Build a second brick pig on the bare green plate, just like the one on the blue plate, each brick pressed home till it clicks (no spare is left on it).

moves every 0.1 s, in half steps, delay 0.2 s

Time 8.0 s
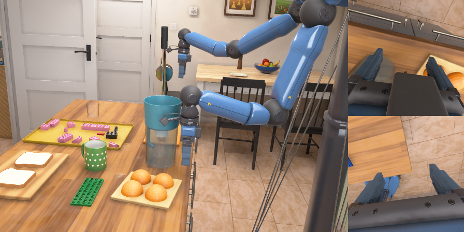C518 R516606743499600500512500599094e582558698 L518637533499600500496500400094e596593546

hold
R511504509502502502500 L512490481500504502500
R526512526506506506500 L528476452500512504500
R539516535509510511500 L537466437495526508500
R547514538511512515500 L535460436491544511500
R555514540511512515500 L528460446489556513500
R561514539511512513500 L519464461487558513500
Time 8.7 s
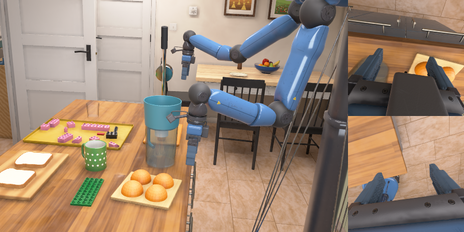C518 R522609749493600505518496598094e587563698 L523632523494600498481497402094e600594545

R564512535513514513500 L510466471485558513500
R566508531515514515500 L504468476481558513500
R570502525515512513500 L502470480479558510500
R573498522513512513500 L501470484479556510500
R573494516513514513500 L501468486477556510500
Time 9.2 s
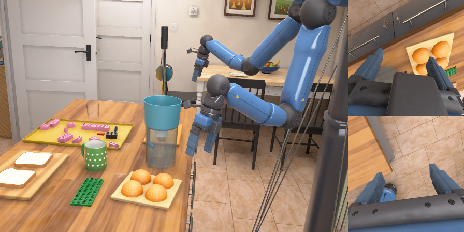C518 R540612759480596519531488594094e604578694 L527622513478597492433479429094e608596545

R573492512515514511500 L501468488475556508500
R574488506515512511500 L499468490473554508500
R574484502513512511500 L497468492471552508500
R572480498513512509500 L497468492469552506500
R571478495515512509500 L496466494467552506500
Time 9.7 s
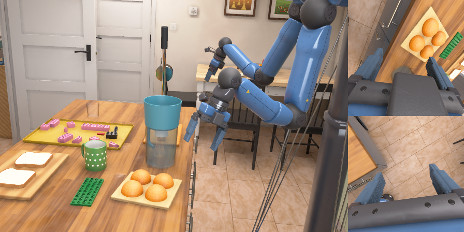C518 R560609762472589535544480587094e620589685 L527613510464592485410461479094e613596547

R571476491515512509500 L496466494467552506500
R571472485513512509500 L496466496466550503500
R567468483513512509500 L496464498464548503500
R566468481513512507500 L496462498462548503500
R562466477514512505500 L498462498462548503500
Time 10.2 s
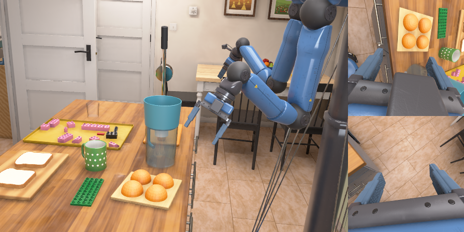C518 R580602759469581550556473578094e633595673 L526603508450584478416460537094e617597548

R560464475513510507500 L498462500460546501500
R554464476512510507500 L496462502458544501500
R548466476512510505500 L498462502458544501500
R542470477510508503500 L500466502462538499500
R534474481508506503500 L498470502468528500500
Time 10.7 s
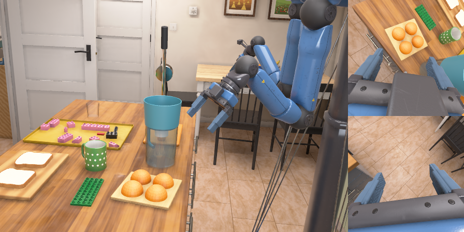C518 R597592753469572563566468568094e642597659 L525593508438573473444482581094e621597550

R523482488506504502500 L498482502480518500500
hold
hold
L500500500
hold
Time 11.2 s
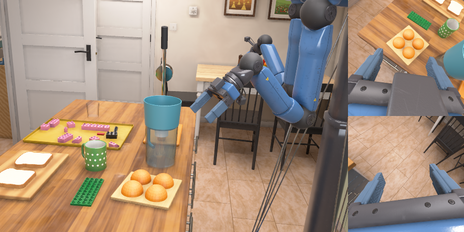C518 R603587749471567568569466564094e646597651 L525587509432568471461500592094e623597551

hold
B501505499
B503512499
B504521498
L497504492500500500500 B506528497
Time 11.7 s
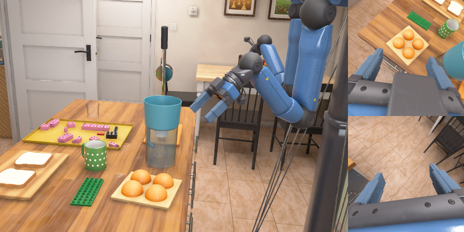C518 R603588749471568568569466564094e645597651 L525587508432567471461500592094e622597550

B507536496
B509542496
B510548495
B511552494
B512556494
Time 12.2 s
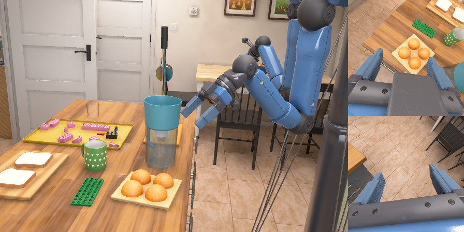C518 R597587731472568568570466563094e639597635 L516587492432567472462500592094e615597535

B513559494
B513562493
B514564493
B514564493
R500498498 B513563493
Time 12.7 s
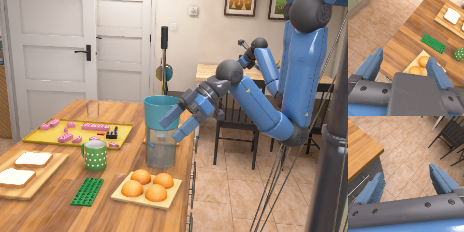C518 R587587702473568569572466561094e626597606 L499587465431567474464500593094e600597506

B513562493
B513559494
B512555494
B510550495
B509545495
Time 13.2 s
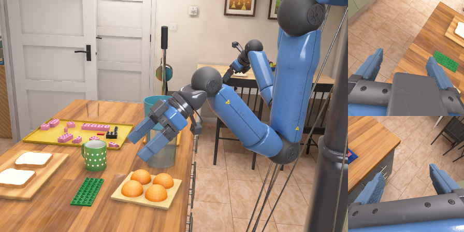C518 R574587671475567570573466559094e611597574 L480587436430567476467500594094e582597475

B508540496
B507533496
B505526497
B504518498
B502510499
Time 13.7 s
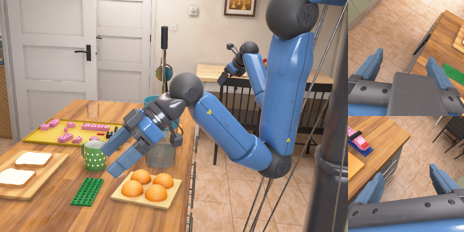C518 R566587651476567570574466558094e601597552 L468588418430568477468500595094e570597454

hold
hold
hold
hold
hold
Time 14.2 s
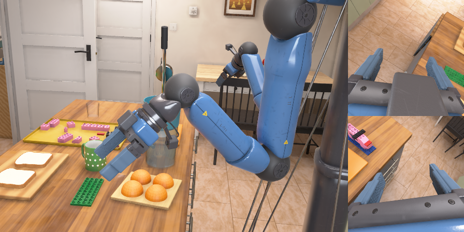C518 R565587649477567570574466558094e599597548 L467587416430567477469500595094e567597449

hold
L486518524500518500500
L475534558500540500500
L471544578500552500500
L467548586500558500500
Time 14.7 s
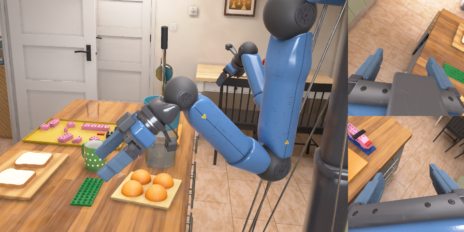C518 R565587648477567570574466558094e599597548 L464590419428568484478500598094e568597449

L465552588500562502500
L465552588500562502500
L465554586500562500500
L467554586502562500500
L469552588502562500500
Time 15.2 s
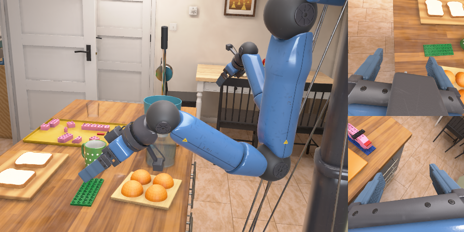C518 R565587648477567570574466558094e599597548 L455604443430567525534500594094e568597449

L471552588500562500500
L473552586500562500500
L475552584500564500500
L473552582500564500500
L473552582500562500500
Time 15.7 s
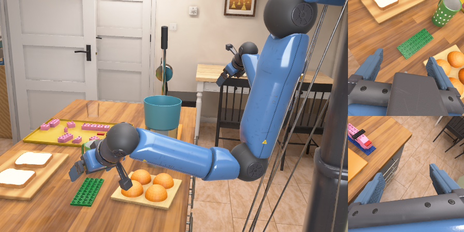C518 R565587648477567570574466558094e599597548 L447619467456567560580500559094e552596446

L475554578500560500500
L477554572500556500500
L483550560500546500500
L486544544498534500500
L494528522498518500500
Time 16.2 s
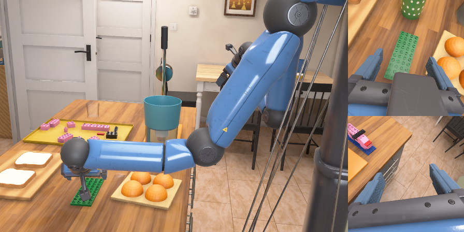C518 R565587648477567570574466558094e599597548 L440635489495566575600500506094e525587447

hold
hold
L502498498500500500500
hold
hold
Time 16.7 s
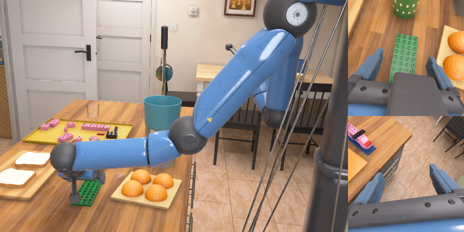C518 R565587648477567570574466558094e599597548 L439639493504567574600500495094e514581449

hold
hold
L502500502
hold
hold
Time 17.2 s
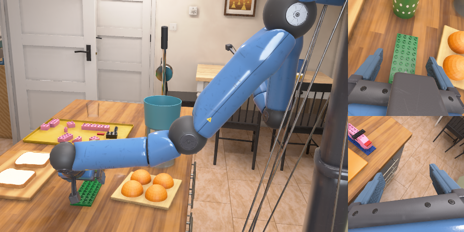C518 R565587648477568570574466558094e599597548 L439639493504567574600500494094e514581449

hold
L502518504
L502536510
L500536510
L500528508
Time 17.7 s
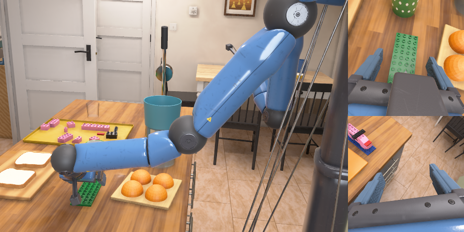C518 R565587648477567570574466558094e599597548 L439642494504567574600499494094e514581449

L500520506
L500514504
L500506502
hold
L500500500500500502460
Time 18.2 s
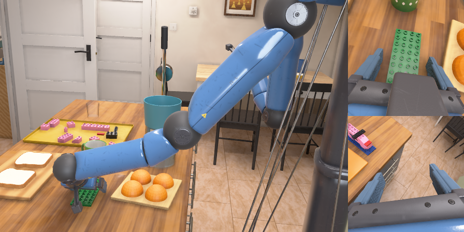C518 R565587648477567570574466558094e599597548 L439649496505567574600499494094e510578450

L500500500500500502460
L500500500500500500460
hold
hold
L500498500500500500460
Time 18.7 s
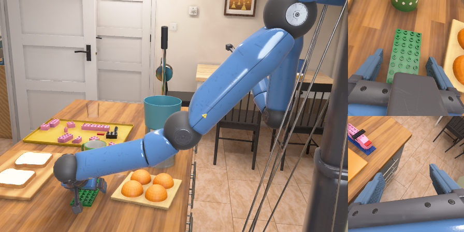C518 R565587648477567570574466558094e599597548 L439649496504567574600500494086e511578450

L500498500500500500460
L500500500500500500490
L500500500500500500490
L500498500500500500490
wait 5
L500464494500496500500
L502430486500490500500
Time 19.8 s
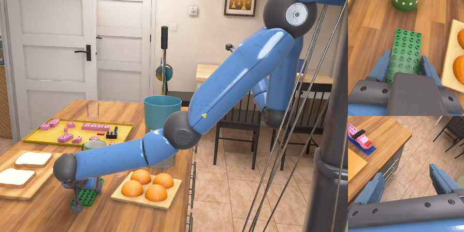C518 R565587648477567570574466558094e599597548 L439649496504567574600500494062e510578450

L508424470500478500500
L512426454502466500500
L513432440502458500500
L515442426502448500500
L515450418502442500500
